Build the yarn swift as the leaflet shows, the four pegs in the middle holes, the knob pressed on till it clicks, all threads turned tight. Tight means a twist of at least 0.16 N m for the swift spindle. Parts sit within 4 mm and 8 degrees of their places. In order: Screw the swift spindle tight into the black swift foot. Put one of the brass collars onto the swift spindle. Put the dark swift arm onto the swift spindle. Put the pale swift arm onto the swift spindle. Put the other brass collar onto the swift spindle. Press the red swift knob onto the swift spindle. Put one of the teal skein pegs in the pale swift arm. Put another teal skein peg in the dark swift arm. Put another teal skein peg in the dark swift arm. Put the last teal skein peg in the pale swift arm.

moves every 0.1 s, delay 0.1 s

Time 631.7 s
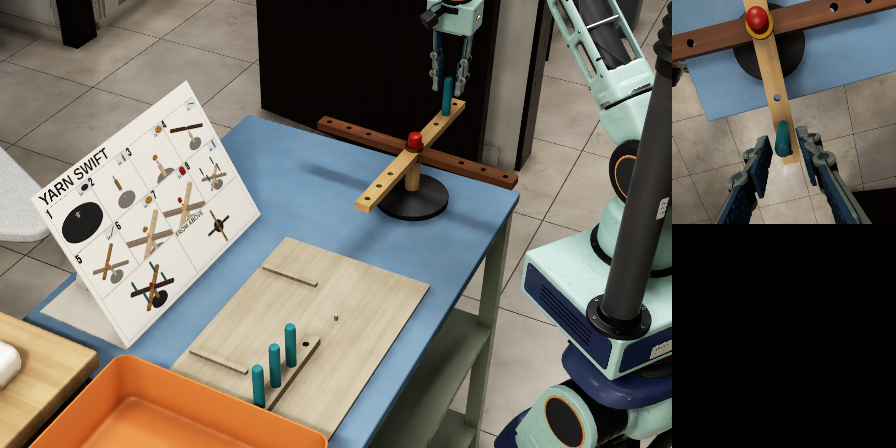C538 R557745680500600500411500545034e583646598

R480480459
R475497449
R473507445
R473508445
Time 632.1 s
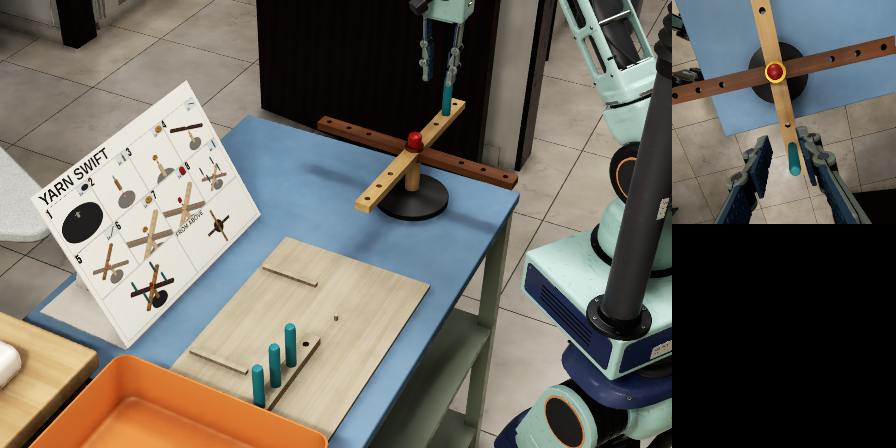C538 R549737664500600501411500545034e582637588

R474508445
R473509444
R474509446
R473509445
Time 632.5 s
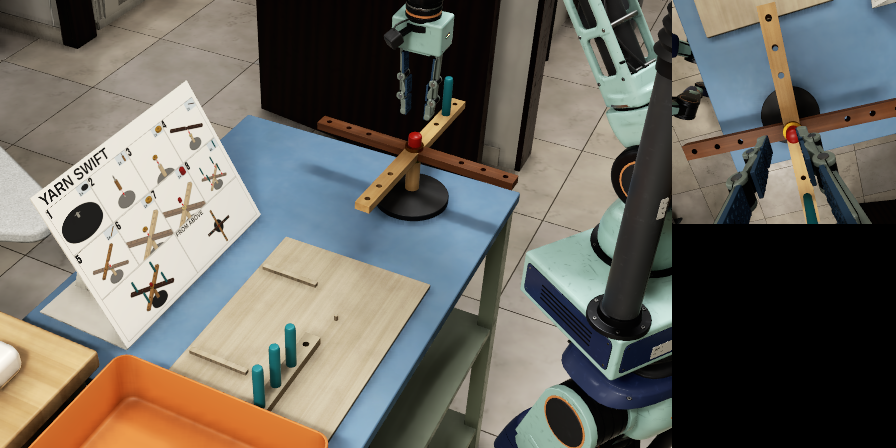C538 R535742636500600501411500545033e580630571

R474508446
R474508446
R473509446
R473509445
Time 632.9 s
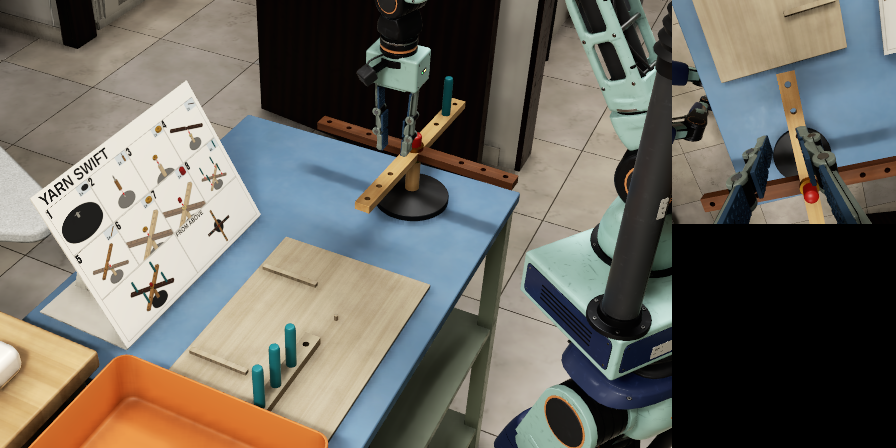C538 R524745612500600500411500545034e578628562

R473509445
R474508446
R473509445
R474509446
